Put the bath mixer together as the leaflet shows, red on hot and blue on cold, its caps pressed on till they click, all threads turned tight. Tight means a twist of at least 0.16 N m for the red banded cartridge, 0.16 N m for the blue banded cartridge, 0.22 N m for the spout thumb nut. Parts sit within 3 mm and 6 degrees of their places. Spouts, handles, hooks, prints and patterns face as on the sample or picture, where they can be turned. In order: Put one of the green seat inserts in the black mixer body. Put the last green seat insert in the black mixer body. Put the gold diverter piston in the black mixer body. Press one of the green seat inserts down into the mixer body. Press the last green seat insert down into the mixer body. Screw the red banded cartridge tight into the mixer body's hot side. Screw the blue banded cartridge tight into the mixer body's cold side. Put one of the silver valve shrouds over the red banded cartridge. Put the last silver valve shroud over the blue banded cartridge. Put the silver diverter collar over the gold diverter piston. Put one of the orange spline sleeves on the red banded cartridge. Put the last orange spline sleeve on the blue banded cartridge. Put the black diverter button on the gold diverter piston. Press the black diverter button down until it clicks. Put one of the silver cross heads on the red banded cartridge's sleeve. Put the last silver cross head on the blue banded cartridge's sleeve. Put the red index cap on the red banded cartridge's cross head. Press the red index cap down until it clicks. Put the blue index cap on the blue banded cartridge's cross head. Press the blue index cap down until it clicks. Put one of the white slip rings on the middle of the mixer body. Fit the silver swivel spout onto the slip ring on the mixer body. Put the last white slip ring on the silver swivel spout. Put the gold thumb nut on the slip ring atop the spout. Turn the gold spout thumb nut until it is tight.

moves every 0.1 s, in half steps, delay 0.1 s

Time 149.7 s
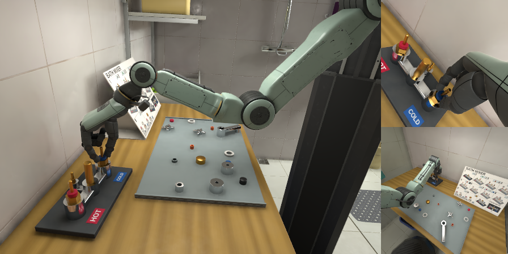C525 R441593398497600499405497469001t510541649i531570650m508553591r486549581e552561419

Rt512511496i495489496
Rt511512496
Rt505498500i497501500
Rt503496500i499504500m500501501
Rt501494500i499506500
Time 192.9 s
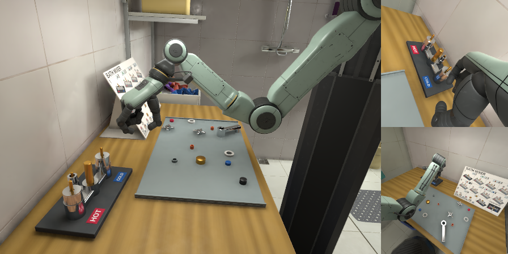C525 R468582415499600499417498444026t522524629i522586631m508552589r487548580e563568428

R577530569502508498500i500499500
R577530569502508498500
R579532567502508496500t500502499i500497499m500500499r500500499
R579532567502506496500t500502500i500499500m499500500r499500500
R577532567502506498500i500501500r500500501
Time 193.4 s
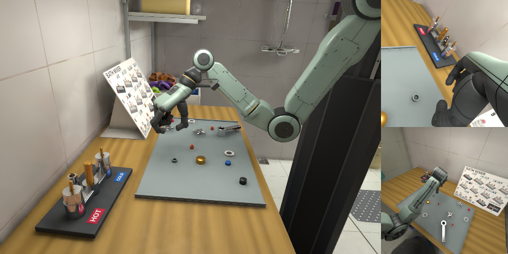C525 R487589432499600500414499449023t522526628i522585630m508552589r487548580e582577432

R570534562502508498500m500500501r500500501
R564536556502508498500i500501500
R546536540
R524538522500502498500
R509528509
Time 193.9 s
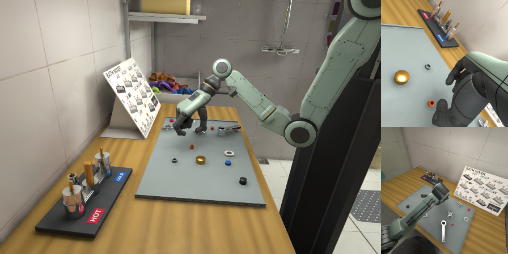C525 R506599448500600500411500455022t522528629i522585630m508552590r487548580e598581432

hold
hold
hold
R500518500t500502500i500498500
R500538500t500505500i500495500
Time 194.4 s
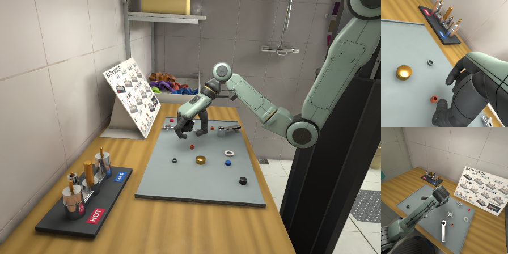C525 R506602448500600500411500455022t522528629i522585630m508552590r487548580e600582431

R502548500
R500544500i500495500
R500532500i500495500
R500516500t500501500i500495500
R500506500t500502500i500495500
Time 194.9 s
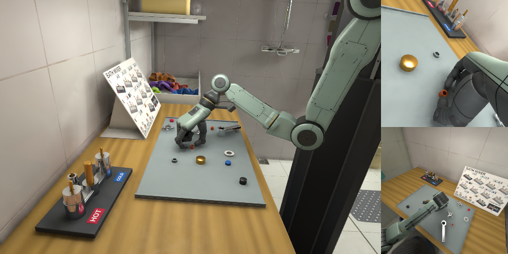C525 R506612448501600500411501455013t522533629i523578630m508552590r487548580e603582430

Rt500503500i500495500
Rt500504500i500495500
Ri500495500
Rt500503500i500495500
Rt500503500i500495500
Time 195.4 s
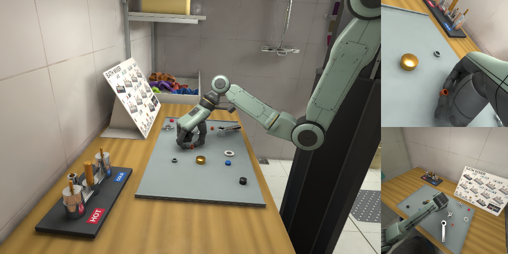C525 R506613448500600500411500455005t522537629i524571631m508552590r487548580e603582429

Rt500503500i500498500
Rt500500499i500498499m500500499r500500499
R500500498t501502498i501497497m500500497r500500497
R491496487t501504497i501495496m500499496r500500496
R479490474i501495497m500500496
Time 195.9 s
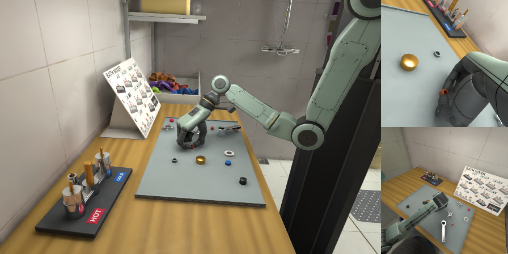C525 R506613448501600500411500455003t522538628i525568630m508552588r487548578e603582429

R466484457t500506498i501494498m500500496r500500496
R454480442m500500496
R443474429500498502500m500500496r500500497
R436470422m500500496r500501497
R436470418
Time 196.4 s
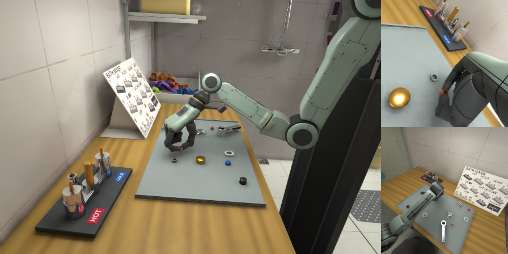C525 R494607433500600501411500454001t522539628i525567630m508552581r487548573e597581429

R436470416m500500496r500501497
R436470418500498500500
R436470418m500501497r500501497
R436470418498498502500
R436470418
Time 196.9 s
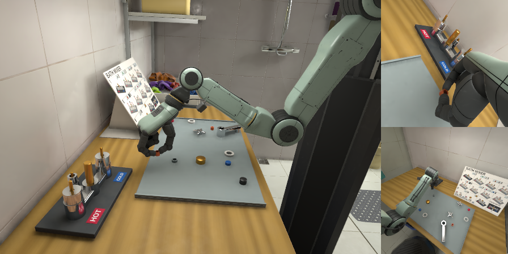C525 R476599410501600501412501453002t522539628i525567630m508553576r486550569e580577425

R436470420m500501499r500502499
R436470420
R436470420
R436470420500498502500
R436468420
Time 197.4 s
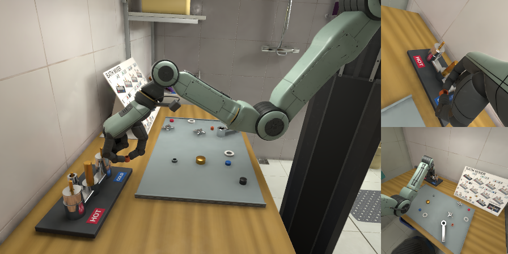C525 R459591388501600501412501453002t522539628i525567630m508554575r486552567e563568417

R434468418498498502500
R434472418
R436474422
R445482433
R457494446500498502500
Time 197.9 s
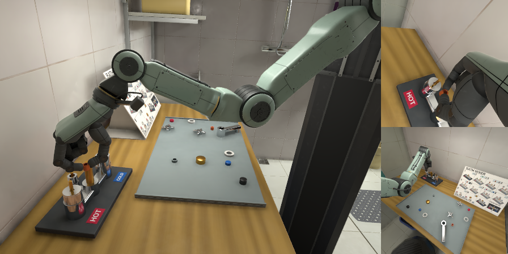C525 R441583365501600501413501451002t522539628i525567630m508554575r486552567e546553405

R473510470
R489518489
R498516500
hold
hold
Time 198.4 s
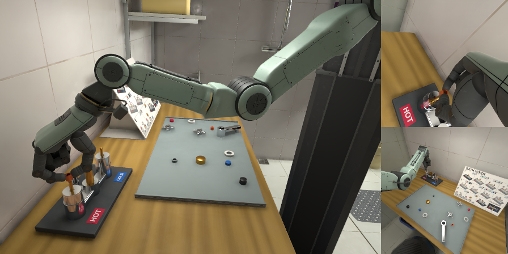C525 R436586359500600501413501451002t522539628i525567630m508554575r486552567e540546401

hold
R500504504496500504500
R500506504493500511500
R500508504
R502508500
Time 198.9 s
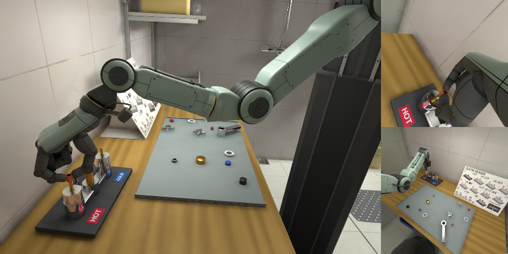C525 R436586359496600498413496451002t522539628i525567630m508554575r486552567e543549402

R500508498
R500510500
hold
hold
R502506500
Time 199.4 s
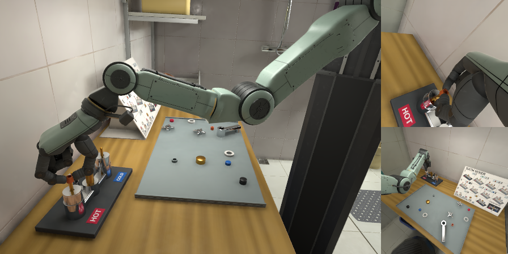C525 R436588359495600497413494451002t522539628i525567630m508554575r486552567e543550403

hold
R502508500t501506498i501493496m500500501r500499501
R502514500t502512496i502488494m500500502
R502520500t503516493i503484491
R502526500m500500501
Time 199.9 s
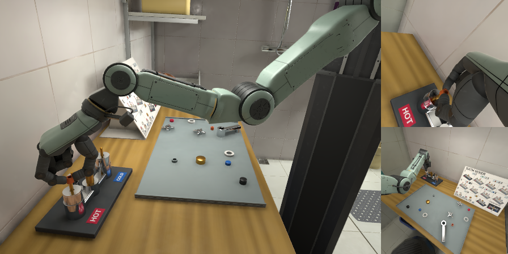C525 R436588359495600497413494451002t522540627i525567630m508554577r486551568e544550403

R502530500t502517493m500500499r500500499
R502532500t502516493
R502532500i502483490
R504532500
R504530500
